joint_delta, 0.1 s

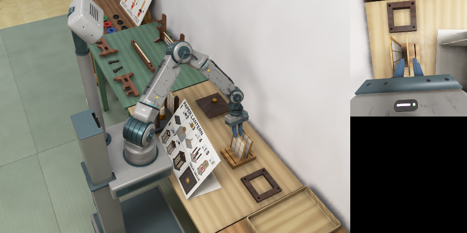R joints -35 51 -48 106 23 37 71, 561 -80 182, 0 -37 -93, -100 -1 1, 22. Torso joints 596. Base. Camera -248 -878 1498, 32 59 -74, 89 -46 2

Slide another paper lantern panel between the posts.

R503502503501502495498500 B500500500
